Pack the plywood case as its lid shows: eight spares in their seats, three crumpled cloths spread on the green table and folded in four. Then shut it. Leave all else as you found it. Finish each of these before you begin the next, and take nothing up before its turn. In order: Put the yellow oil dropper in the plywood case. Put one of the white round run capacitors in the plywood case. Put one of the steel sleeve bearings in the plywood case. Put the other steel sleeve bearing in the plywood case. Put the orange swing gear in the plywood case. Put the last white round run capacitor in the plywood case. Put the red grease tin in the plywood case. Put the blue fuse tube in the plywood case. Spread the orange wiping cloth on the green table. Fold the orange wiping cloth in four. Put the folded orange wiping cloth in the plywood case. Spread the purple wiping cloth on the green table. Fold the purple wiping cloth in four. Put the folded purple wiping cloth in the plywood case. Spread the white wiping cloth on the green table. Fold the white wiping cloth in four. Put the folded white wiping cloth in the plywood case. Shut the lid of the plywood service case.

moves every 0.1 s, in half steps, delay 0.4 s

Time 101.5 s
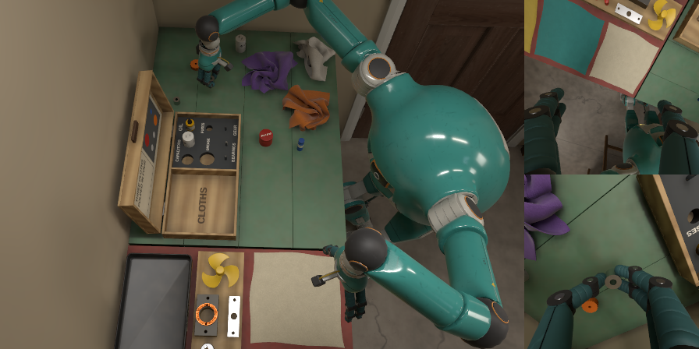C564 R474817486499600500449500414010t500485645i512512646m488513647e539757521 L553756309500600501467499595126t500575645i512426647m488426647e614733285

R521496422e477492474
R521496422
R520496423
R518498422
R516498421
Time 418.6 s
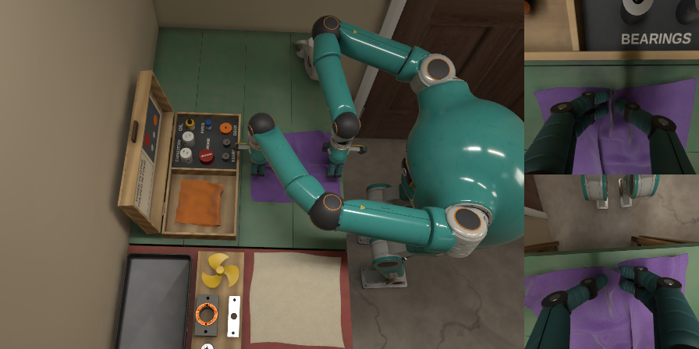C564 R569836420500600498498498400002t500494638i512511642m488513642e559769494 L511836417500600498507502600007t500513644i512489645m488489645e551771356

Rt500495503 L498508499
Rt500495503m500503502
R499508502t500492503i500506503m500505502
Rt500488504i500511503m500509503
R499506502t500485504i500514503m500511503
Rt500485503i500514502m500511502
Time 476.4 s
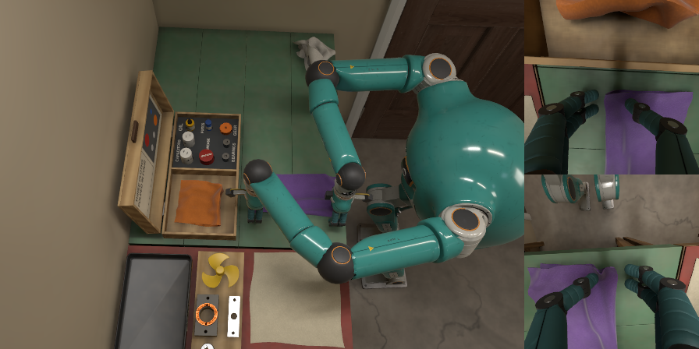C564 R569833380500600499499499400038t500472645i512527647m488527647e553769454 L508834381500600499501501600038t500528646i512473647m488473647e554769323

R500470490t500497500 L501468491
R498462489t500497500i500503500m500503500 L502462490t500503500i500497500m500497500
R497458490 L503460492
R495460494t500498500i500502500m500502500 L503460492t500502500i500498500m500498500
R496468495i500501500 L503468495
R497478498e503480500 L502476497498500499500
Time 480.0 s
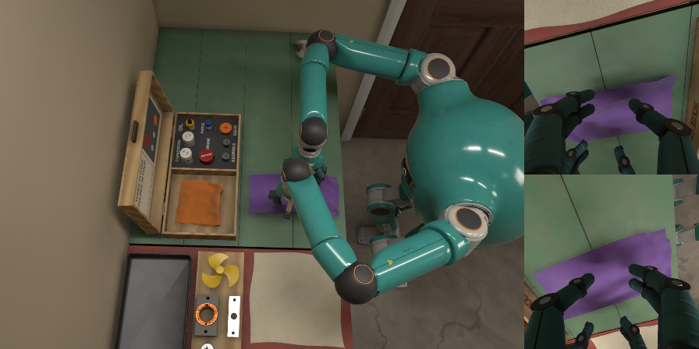C564 R544823405501600495598498479048t500467645i512532647m488532647e555770481 L535823380502600504402502521048t500533646i512468647m488468647e562757310

R494522501499492502500 L505522503500492500500
R498506499500498500500
hold
hold
R499504502 L499504502
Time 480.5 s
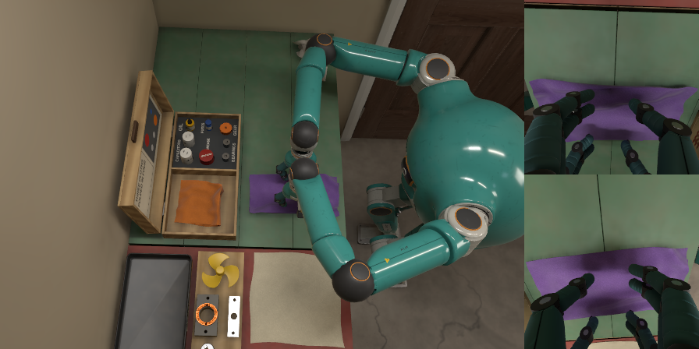C564 R541829406502600495600498498048t500467645i512532647m488532647e554774481 L538829383502600504400501502048t500533646i512468647m488468647e561759311

R499508502 L500508503
R499514502 L502512501
R499516502 L502514501
R499516502 L502516501
R499516502 L502514504
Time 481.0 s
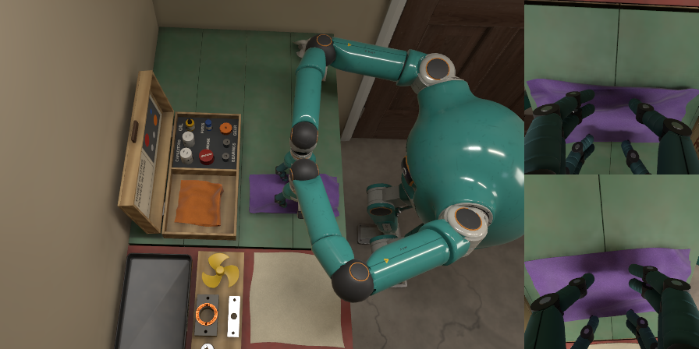C564 R540829406502600496600498498048t500467645i512532647m488532647e554774481 L538830383502600504400501502048t500533646i512468647m488468647e560760311

R499512502 L502512504
R499508502 L502510501
R498504499
hold
R500500500
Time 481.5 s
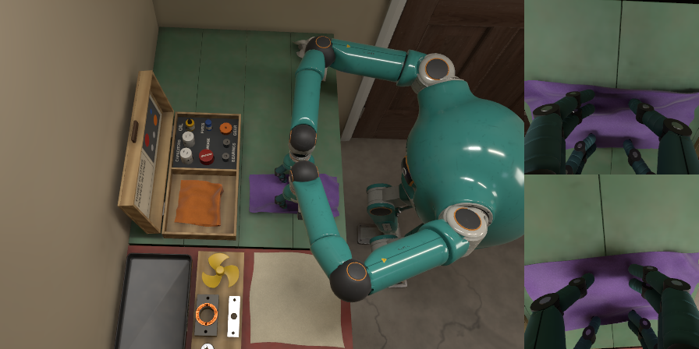C564 R540833406502600496600498498048t500467645i512532647m488532647e555777482 L539834384502600504400501502048t500533646i512468647m488468647e560762312

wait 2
R500504500 L500504500
R500506500 L500506500
R500508500 L500508500501500498500
R500510500 L499508502
L500508500
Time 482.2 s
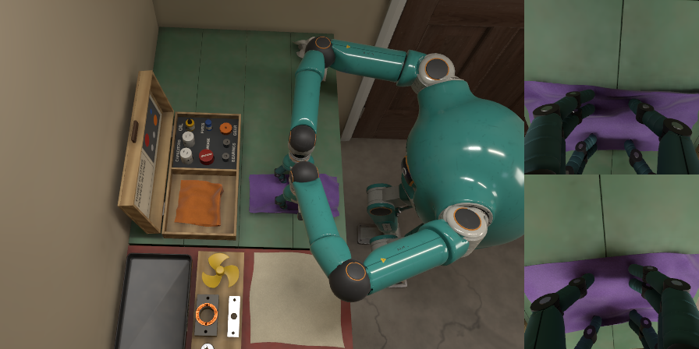C564 R540834406502600496600498498048t500467645i512532647m488532647e555777482 L539834384501600504400501502048t500533646i512468647m488468647e560762311

R500508500
L500508500
Rm500499499 Lt500499500i500501500m500501500
Rt500507499i500495500m500494499 Lt500494499i500504499m500505499
Rt500515496i500489498m500488497 L500506500t500489498i500508499m500508498
R500506500t500520495i500485497m500485497 Lt500487497i500510498m500510498
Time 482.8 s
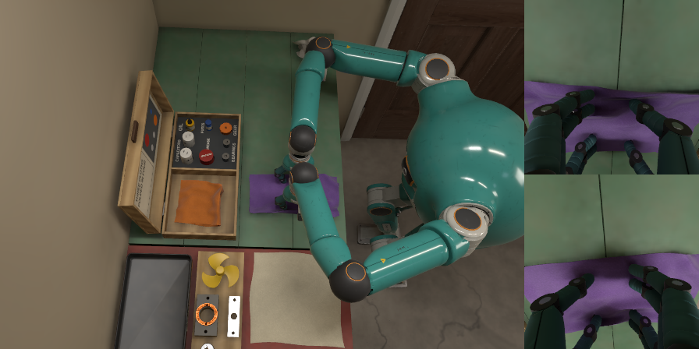C564 R540834406502600496600498498048t500467645i512532646m488532647e555777482 L539835384502600505400502502047t500533646i512468647m488468647e560763311

Rt500517495i500485497m500487497 L500506500t500487497i500510498m500510498
R500506500t500507499i500492499m500493499 L500506500t500492498i500508499
Rt500500502i500497501m500497501 Lt500498500i500504500m500503500
R500504500t500497503i500500502m500500502 L500506500t500501501i500501501m500501501
R498506499t500496503m500501502 Lt500502502m500500501
Ri500501502 Lt500503502i500499502m500499501
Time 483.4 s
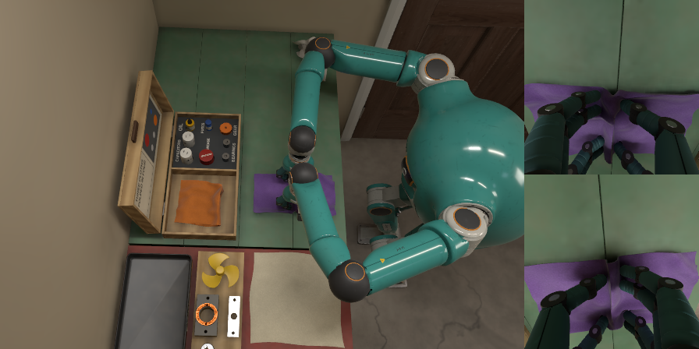C564 R540835406502600496600498498012t500487640i512517643m488516643e554778482 L539836384502600505400502502021t500518642i512479644m488480645e559763312

R497508500i500502502 L498508499
Rt500495502i500504502m500503501 Lt500504502i500498502m500497501
Rt500491502i500507502m500507501 L498508499t500507502i500495502m500495501
R499508502t500489502i500510502m500510501 Lt500508502i500494502m500493501
R500508500t500489502i500510502m500509501 L498508499t500509502i500493502
R500508500t500489502i500510502m500508501 Lt500509502i500492502m500495501
Rt500491502i500510502m500506501 L501506498t500508502i500492502m500496501
Rt500492502m500505501 Lt500508502i500492502
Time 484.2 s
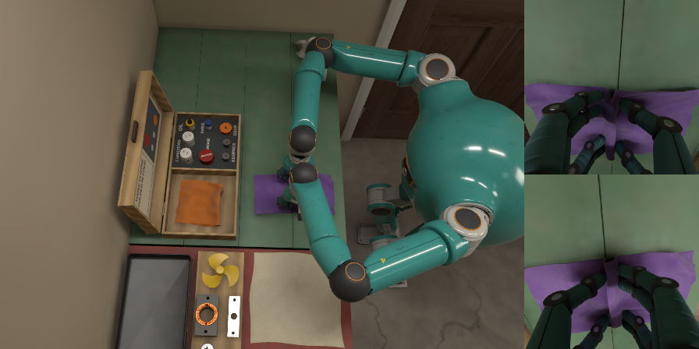C564 R540835406502600495600498498019t500482644i512517645m488519646e554778482 L539836384502600505400502502023t500520644i512480645m488479646e559763312

R499508502t500496501i500505502m500502500 Lt500503501i500497501m500499500
Rt500507499i500496500m500493499 L498508499t500495499i500504499m500504499
R500508500t500518495i500487497m500485496 Lt500488497i500509498m500509498
Rt500527489i500480494m500478493 Lt500483494i500513496m500514496
Rt500523490i500481494m500481493 Lt500482494i500514496m500514496
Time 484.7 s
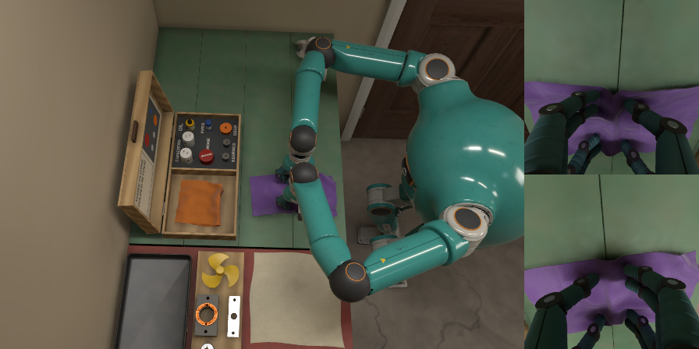C564 R540834406501600495600499498036t500473645i512526646m488528647e554777482 L539835384502600505400502502036t500527645i512475646m488473647e560763311

Rt500510497i500489498m500490498 Li500511498m500511497
R500502500t500500503i500496501m500497501 L500504500t500497500i500505500m500504500
R500504500t500497504i500499502m500500502 L500504500t500502503i500501502m500500502
R499508502t500496503i500500501 L500506500t500504503i500498502m500498502
Rt500496503i500501502m500501502 Lt500504503m500497502
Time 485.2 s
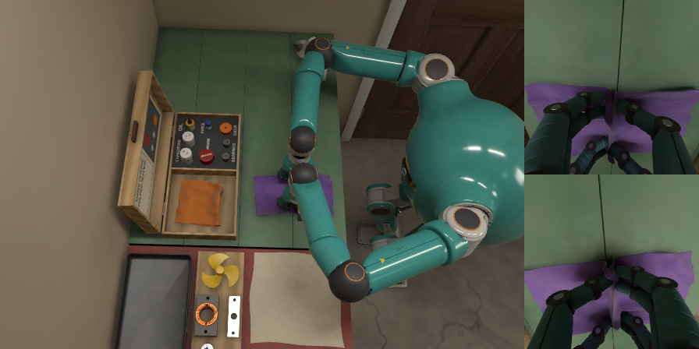C564 R540835406502600496600498498000t500494638i512511642m488510642e554778481 L539836384502600505400502502005t500509640i512487643m488487643e559763311

R499508502m500501501 Li500497502
Rt500495502i500503502m500503501 Lt500505503i500496503m500496502
Rt500492502i500507502m500507501 Lt500509503i500493503m500494502
Rt500489503i500510503m500509502 Lt500511503i500490503m500492502
R499508502t500489503i500510503m500508502 Lt500511503i500490503m500492502
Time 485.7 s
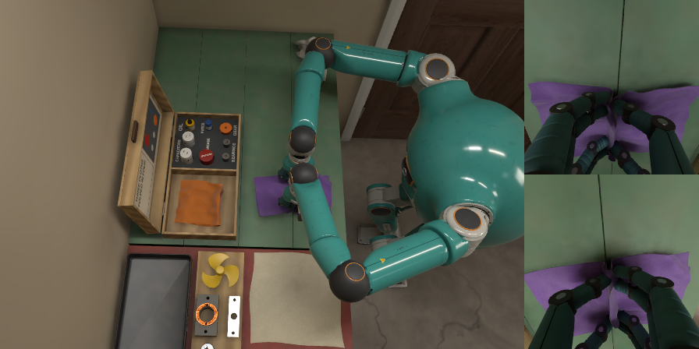C564 R540835406502600495600498498003t500490643i512510644m488511645e554778482 L539836384502600505400502502003t500510642i512490644m488488644e559763312

Rt500490503i500511503m500507502 Lt500510503i500490503m500493502
R500508500t500491502i500510503m500506501 L500508497t500509502i500490502m500494501
Rt500491502i500510503m500505501 Lt500509502i500490502m500494501
Rt500496501i500505502m500502500 L501508498t500504502i500495502m500498501
Rt500506499i500497500m500494499 Lt500494499i500504500m500506499
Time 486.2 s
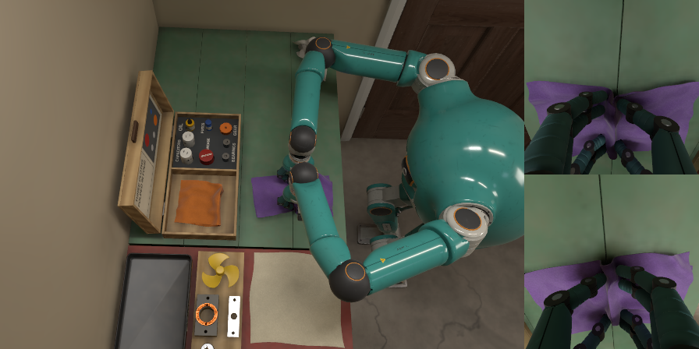C564 R540835406501600495600499498017t500483644i512515645m488518646e554778482 L539836384502600505400501502016t500517644i512485645m488482646e559763312

R502508501t500517495i500490497m500486496 L498508499t500484495i500513497m500514496
Rt500525489i500482494m500479493 L498508499t500475489i500520493m500521492
R499506502t500524488i500482493m500480492 Lt500478489i500518493m500518493
Rt500514494i500487496m500488496 Lt500489495i500510496m500510496
R500506500t500507497i500493498m500493498 L501504498t500496499i500505499m500505499
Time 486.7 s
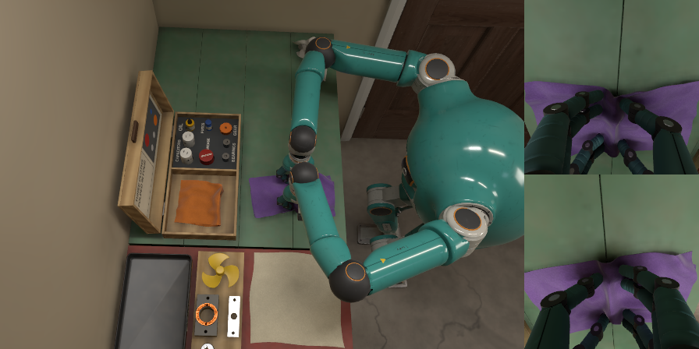C564 R540835406502600495600498498014t500485644i512515645m488516646e554778482 L539836384502600505400502502014t500515644i512484645m488484646e559763311

Rt500503500i500496500m500497500 Lt500499501i500501501m500502500
Rt500500501i500498501m500498500 L500506500t500502502i500499502m500500501
R499508502t500499501i500500501m500500501 L500508500t500503502i500498502
Rt500502500i500498500m500498500 Lt500500501i500500501m500502500
Rt500513495i500490497m500490496 Lt500489495i500508497m500509496
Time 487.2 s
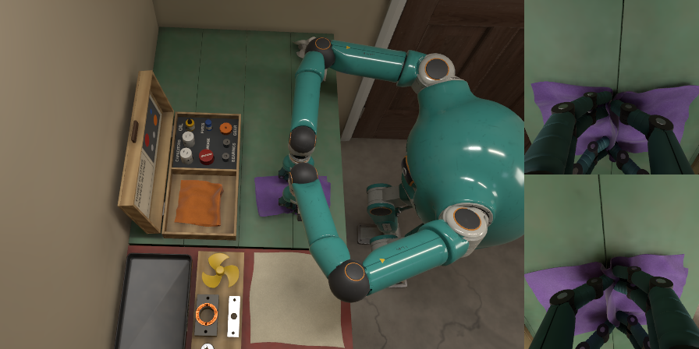C564 R540835406502600495600498498000t500492642i512509644m488509644e554778482 L539836384502600505400502502000t500507642i512493643m488491644e559763311

Rt500523487i500482492m500481491 Lt500479488i500516493m500518492
R500508500t500525484i500479490m500479489 L500506500t500476485i500519491m500521490
Rt500525484i500479490m500479489
R499506502i500479490 Li500519491
hold
R499508502 L498508499m500520489
Lt500476484i500520490
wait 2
Lt500476485
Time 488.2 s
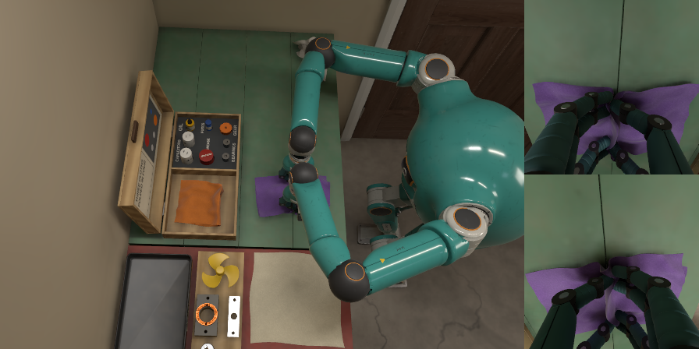C564 R540835406502600495600498498000t500494642i512508644m488508645e554778482 L539836384502600505400502502000t500506642i512494644m488493644e559763312

hold
R499498502 L500498500
R499484502 L500484500
R497466500m500479489 L498466499
R498450499i500479489 L498450499
R497444500 L497444500
R496444502 L494444501
R493446503 L494446501
R492446501 L494446501m500521489
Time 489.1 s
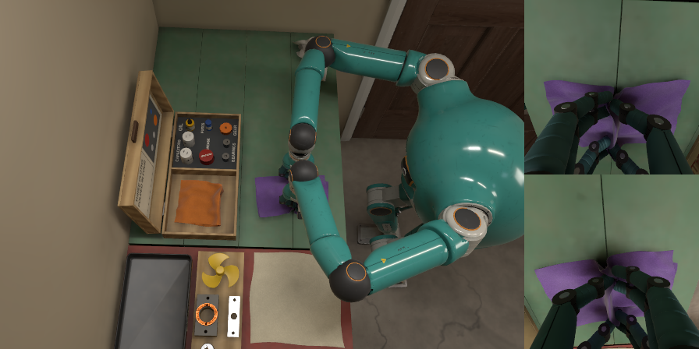C564 R540828406502600496600498498000t500494642i512508645m488508644e554775481 L539830384502600505400502502000t500506642i512494644m488493644e560760311

R489448502 L489446502
R485448504 L483448503
R478450504 L478452504499500502500
R471456506500500503500 L472456505499500504500t500476484
R467460506501500506500 L467460506499500504500
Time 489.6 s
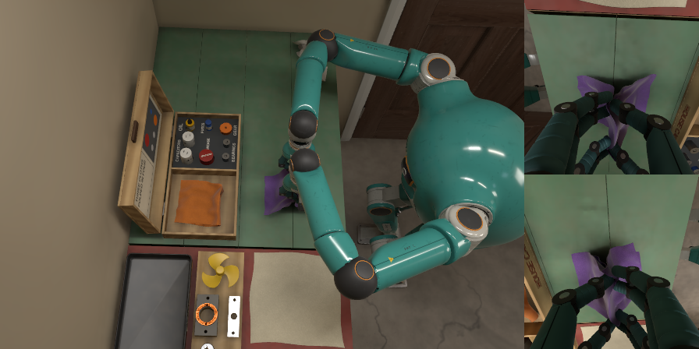C564 R538814406502600495600498498000t500494642i512508645m488508644e555767481 L537815384502600505400502502000t500506642i512494644m488493644e561754312

R463464508501502506500e505472493 L461464507499500504500
R460466508501502506500 L458466507501502506500e497484522
R459466510500502507500 L458468507501502506500
R457466509 L457464509500500507500
R457470509501500506500 L455470508498500506500
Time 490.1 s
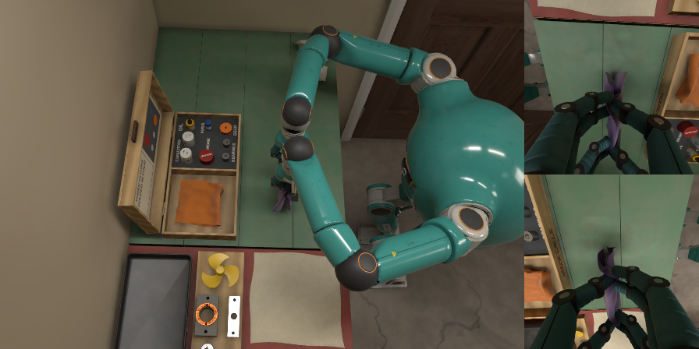C564 R530802408499600496600501498000t500494642i512508645m488508644e555761478 L529803386499600505400499502000t500506642i512494644m488493645e561750316

R465474507501500506500 L462472505499502504500
R475480504 L473480503500502503500
R485488504500502503500 L483488503500500503500
R493496503
R499500502 L500500500
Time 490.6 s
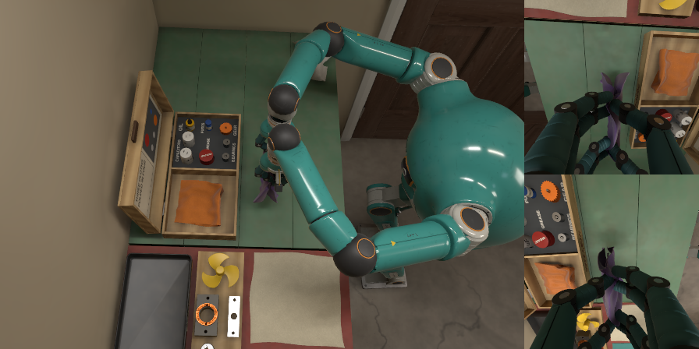C564 R519793410494600496600506497000t500494642i512508645m488508644e556756476 L518794388495600505400495503000t500506642i512494644m488493645e560747323

hold
hold
hold
hold
hold
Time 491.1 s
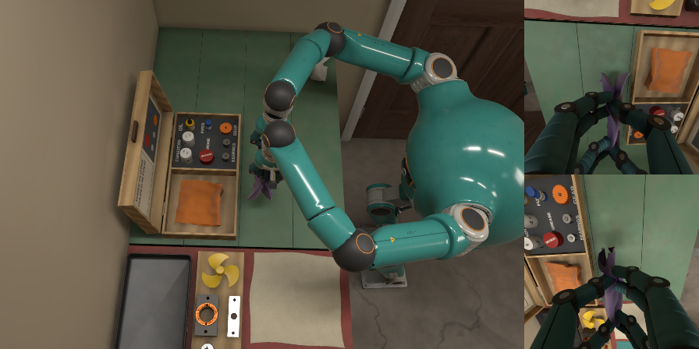C564 R517792410493600496600507497000t500494642i512508645m488508644e556755475 L516793388494600505400493503000t500506642i512494644m488493645e559747324

hold
hold
hold
hold
hold
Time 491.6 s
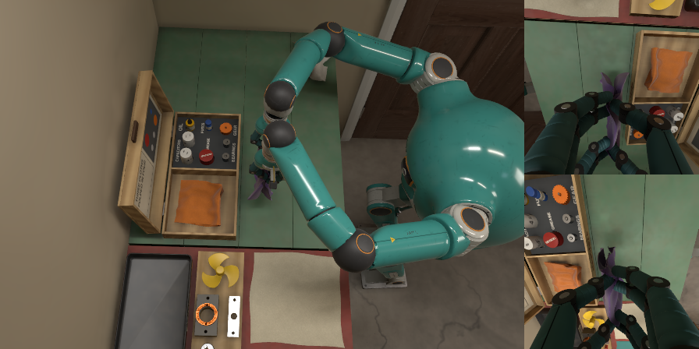C564 R517792410493600496600507497000t500494642i512508645m488508644e556755475 L516793388494600505400493503000t500506642i512494644m488493645e559747324

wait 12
B505502501
B517506505
B532510509
B542514511
B544515511
B536512509
B521507506
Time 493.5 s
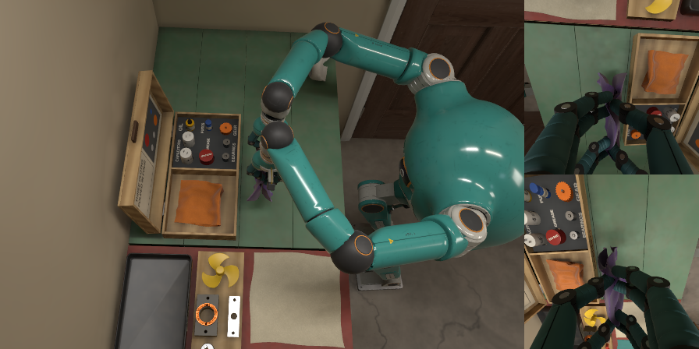C564 R511791406493600496600507498000t500494642i512508645m488508644e548755472 L510792384493600504400493502000t500506642i512494644m488493645e554746320

hold
hold
hold
hold
hold
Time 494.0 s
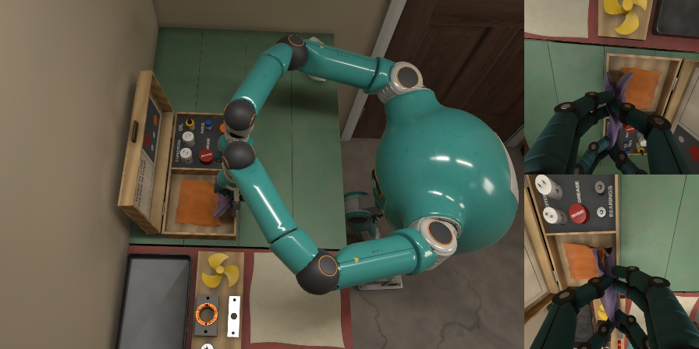C564 R494792397494600496600506501000t500494642i512508645m488508644e531755463 L494793374494600505400494499000t500506642i512494644m488493645e541747312

hold
hold
hold
hold
hold
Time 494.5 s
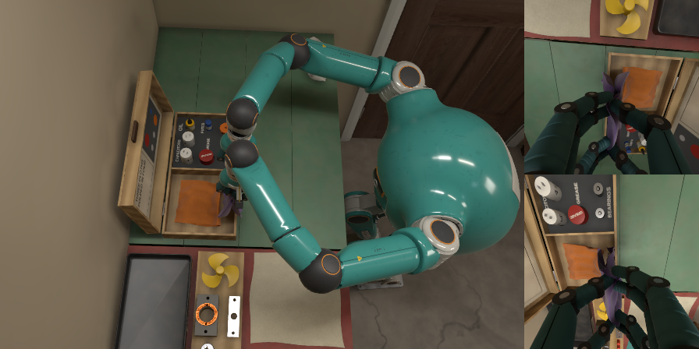C564 R495792397493600496600507501000t500494642i512508645m488508644e532755464 L495793375493600504400493499000t500506642i512494644m488493645e541747313

hold
hold
R500500500 L500500500
hold
hold
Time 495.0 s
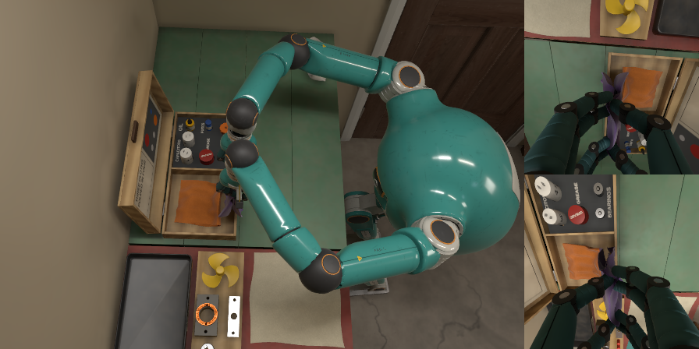C564 R495792397493600496600507501000t500494642i512508645m488508644e531755464 L495793375493600504400493499000t500506642i512494644m488493645e541747313

hold
hold
hold
hold
hold
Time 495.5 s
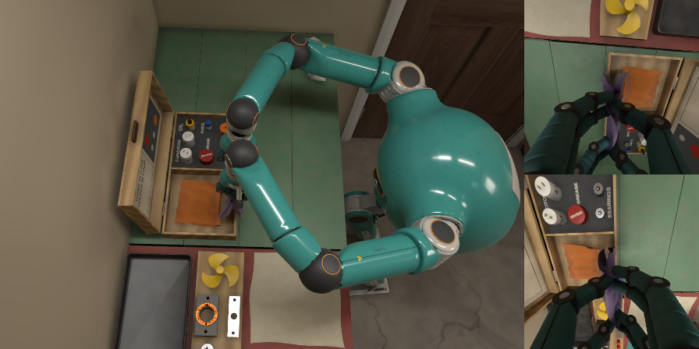C564 R495792397493600496600507501000t500494642i512508645m488508644e531755464 L495793375493600504400493499000t500506642i512494644m488493645e541747313

hold
hold
hold
hold
hold
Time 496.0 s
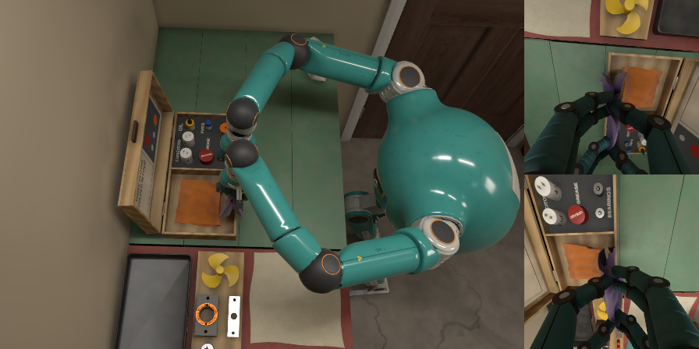C564 R495792397493600496600507501000t500494642i512508645m488508644e531755464 L495793375493600504400493499000t500506642i512494644m488493645e541747313

hold
hold
hold
hold
hold
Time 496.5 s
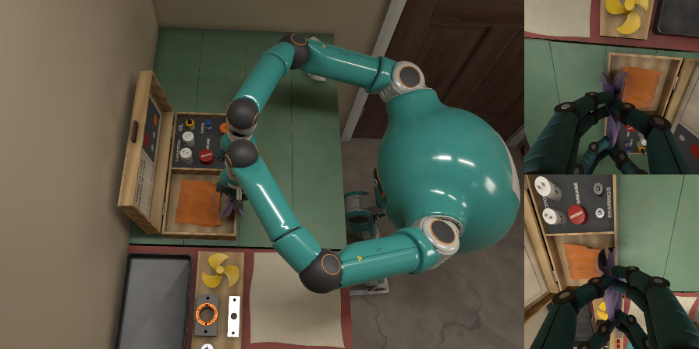C564 R495792397493600496600507501000t500494642i512508645m488508644e531755464 L495793375493600504400493499000t500506642i512494644m488493645e541747313

hold
hold
hold
hold
hold
hold
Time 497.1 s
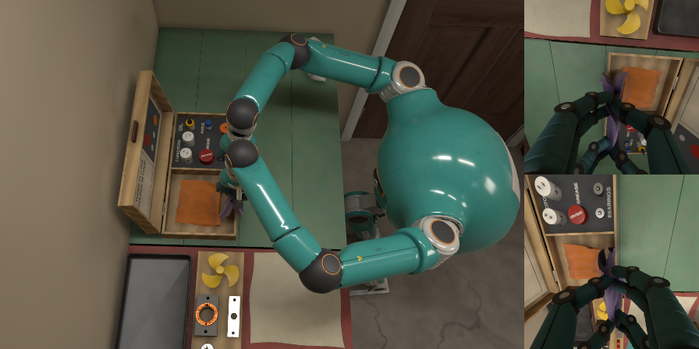C564 R495792397493600496600507501000t500494642i512508645m488508644e531755464 L495793375493600504400493499000t500506642i512494644m488493645e541747313

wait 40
R486500500500500503500 L484500498500500503500
R470498498500500507500 L468498497500502507500
R453498497499502512500 L453498497499502512500
R446498496500502514500 L445498498500502514500
R442498496501502516500 L441498497501502516500
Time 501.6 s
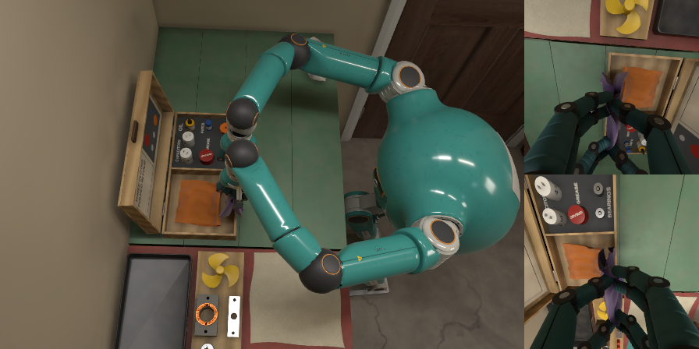C564 R495792397493600496600507501000t500494642i512508645m488508644e531755463 L494793375493600504400493499000t500506642i512494644m488493645e541747313

R442496496501502516500 L439498496501502516500
R442498496500502514500 L439500496500502514500
R442500496500502514500 L440502499500500514500
R441504497501500516500 L438506501501500516500
R441508500500500517500 L440508499501500516500
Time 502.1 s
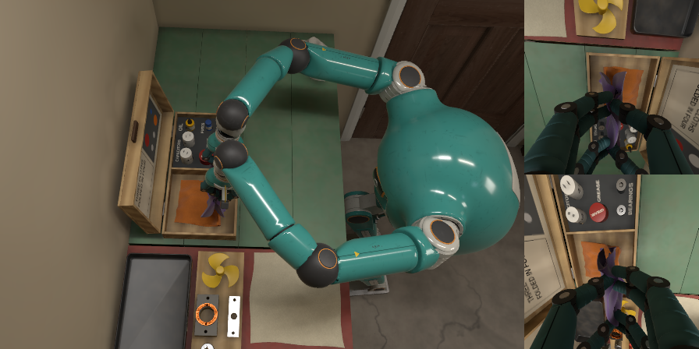C564 R481791396482598496598518499000t500494642i512508645m488508644e531755458 L481792374482598505402482501000t500506642i512494644m488493645e539748317

R443512501500500517500 L441510500501500516500
R442514503501500516500 L442512503501500516500
R444518502501500513500e501508478 L442520503500500514500
R449524503499500512500m500479489e498508482 L447526502499500512500
R462526502500500510500 L462526502500500510500
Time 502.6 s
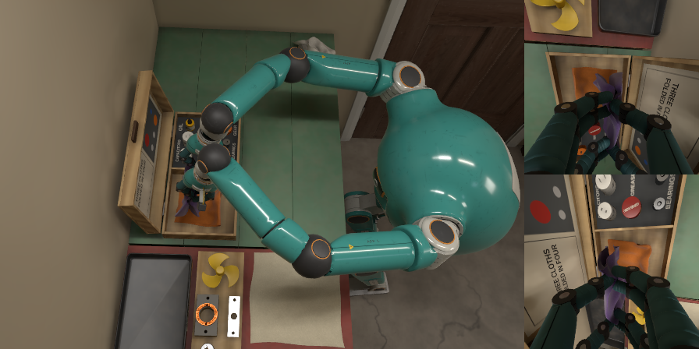C564 R465792395469595496595531498000t500494642i512508645m488508644e531757452 L464794374470595505405470502000t500506642i512494644m488493645e537751323

R474524502 L476522500
R488514499 L488514499
hold
hold
hold
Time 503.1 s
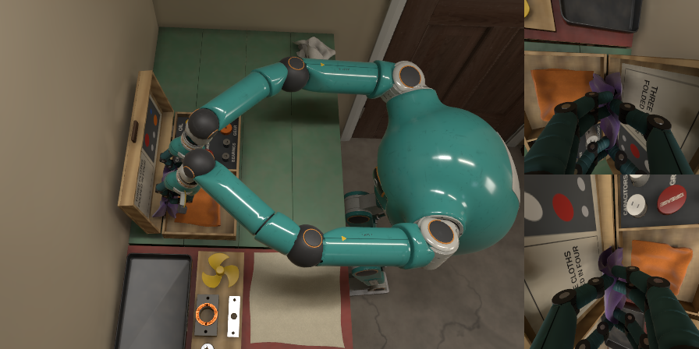C564 R452798396460591496592540498000t500494642i512508645m488507644e530760446 L451799374460591505408460502000t500506642i512494644m488493645e534756329

hold
R500502500
R503504500 L503502500
R508508499 L508510499
R517514500 L516516499
R524520500499500502500 L526520498
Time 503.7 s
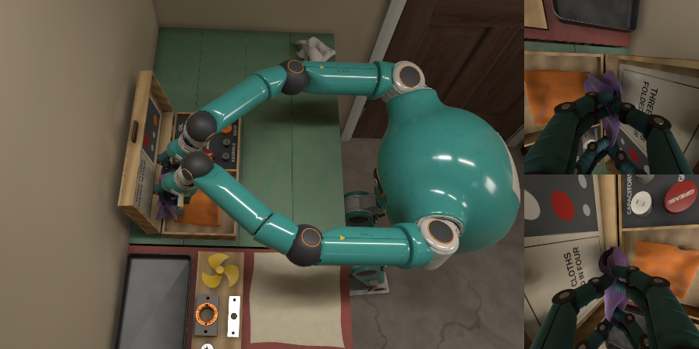C564 R451799396459591496591540498000t500494642i512508645m488507644e530760446 L450800374460591505409459502000t500506642i512494644m488493645e534756329

R532522500 L533522499
R536522498 L536522501
R536520498500500497500 L537520499
R534520500499500494500 L536520498501500496500
R533522499500500493500 L533522499500500493500
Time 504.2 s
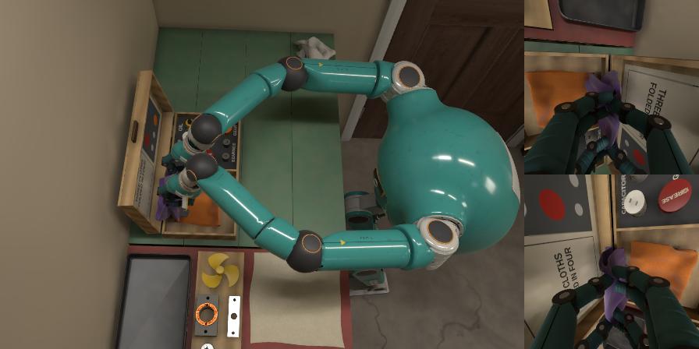C564 R456802396459591496591541498000t500494642i512508645m488507644e530762453 L454804374459591505409459502000t500506642i512494644m488493645e535757323

R532524500500500493500 L532524500499500492500
R530526499499500492500 L530526499499500492500
R530528499500500490500 L530528499500500490500
R530528499501500488500 L528530498501500488500e500506493
R527530500499500487500 L527530500499500487500e502506494
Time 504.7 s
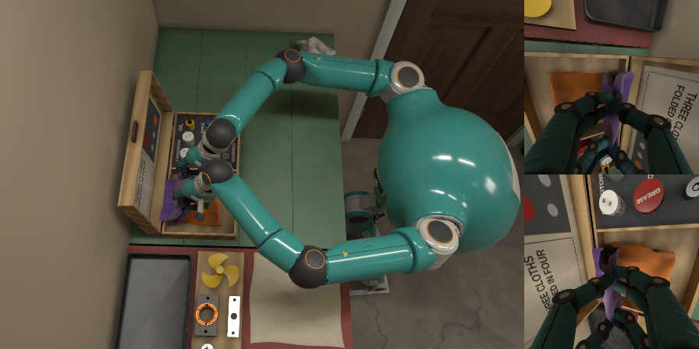C564 R465808395462592496592538498000t500494642i512508645m488507644e529764459 L463810374462592505408462502000t500506642i512494644m488493645e536758316

R526532498499500487500 L527530500500500486500e500508497
R524532500499500484500 L526532501500500483500
R523534499500500483500 L523534499500500483500
R520534499501500481500 L520532499500500483500
R517534500500500483500 L517532500500500483500
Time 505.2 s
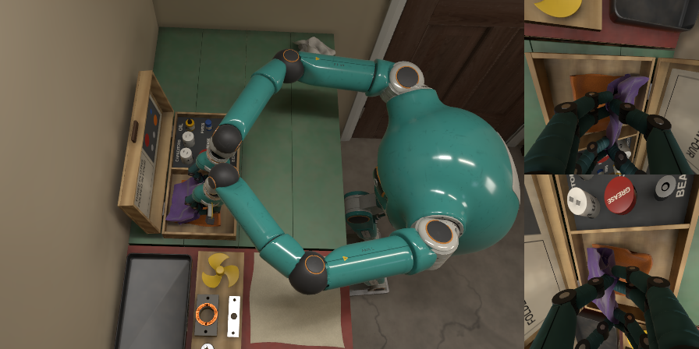C564 R473816395471596495596529498000t500494642i512508645m488507644e529768461 L471817374471596505404471502000t500506642i512494644m488493645e537759315

R513528499499500484500 L514526500500500486500
R509520501500500490500 L510520500500500490500
R504510501501500496500
Re500494500
hold
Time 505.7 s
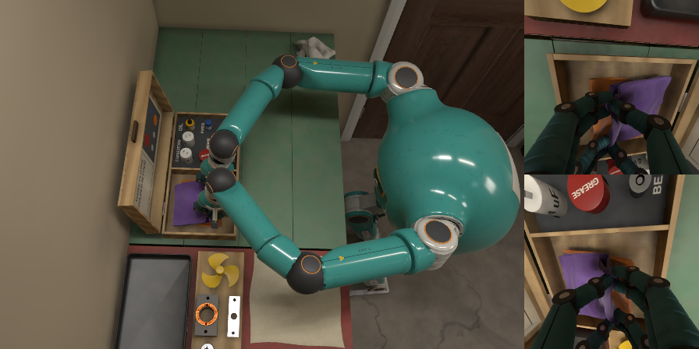C564 R479825395486599495599514498000t500494642i512508645m488507644e529773459 L477826374487599505401487502000t500506642i512494644m488493645e535764316

hold
hold
hold
hold
hold
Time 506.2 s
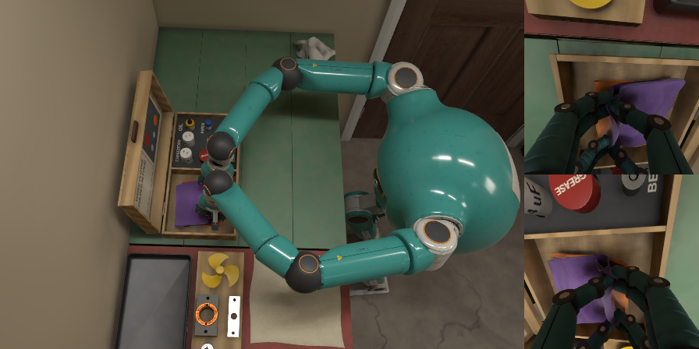C564 R480827395489599495599511498000t500494642i512508645m488507644e528773459 L478828374490599505401489502000t500506642i512494644m488493645e535765317

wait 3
Rt500522486i500480490m500480490 Lt500478486i500519491m500519490
Rt500521488i500482491m500482491 L500502500t500480488i500517492m500517491
Rt500515492i500487494m500487494 Lt500486492i500512495m500512494
Rt500501500i500498499m500498499 L502502501500500497500t500499500i500500499m500501500
R503502500500500497500t500491503i500506502m500506502 Lt500509503i500492502m500493502
Rt500488504i500508502m500508502 L503500500t500511503i500490502m500491501
Rt500486503i500510501m500511502 Lt500514503i500488502m500488501
Rt500493501i500505500m500506501 L503502500t500507501i500494501m500494500
Rt500496500i500504500m500504500 Lt500504500i500496500m500496500
